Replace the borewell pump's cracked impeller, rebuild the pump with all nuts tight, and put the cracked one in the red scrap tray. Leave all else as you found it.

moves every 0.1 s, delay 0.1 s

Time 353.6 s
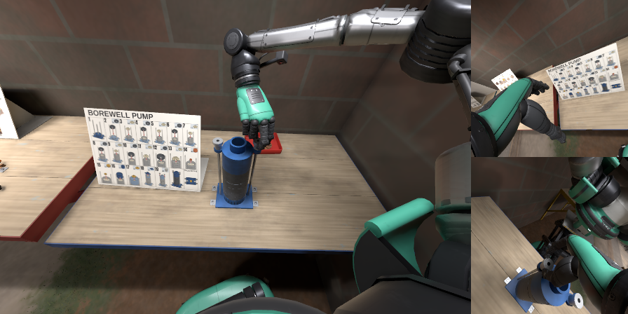C547 R516572334505600498522497402019t514530624i523563625m506565625r490543556l478541551e570510311 L407529298500600500534500406096t515512623i521394624m504394625r487393622l472396602e374536225 E480540

R500499500500560500500
R500499499500560500500
R500499499500559500500e551521470
R500499499500559500500
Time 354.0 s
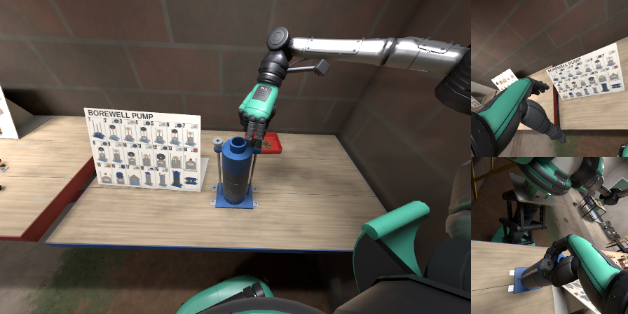C547 R517573334502600495440498420019t514530624i523563625m506565625r490543556l478541551e590519304 L407529298500600500534500406096t515512623i521394624m504394625r487393622l472396602e374536225 E480540

R500500499500559500500
R499500499500558500500
R499500499500556500500t504524491i498487495
R499500499500553500500
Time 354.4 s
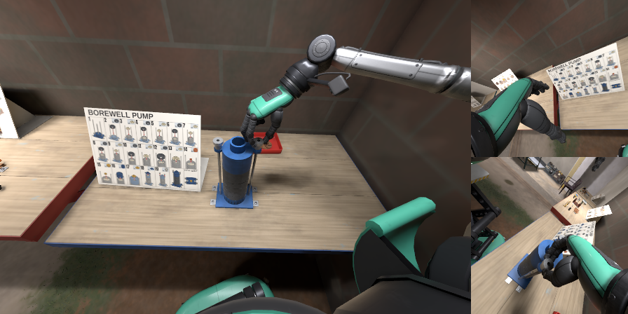C547 R517572333498600496400498492019t514530624i523563625m506565625r490543556l478541551e608527290 L407529298500600500534500406096t515512623i521394624m504394625r487393622l472396602e374536225 E480540

R499500499500551500500
R499500499500550500500
R499501499500550500500
R499501499500550499500
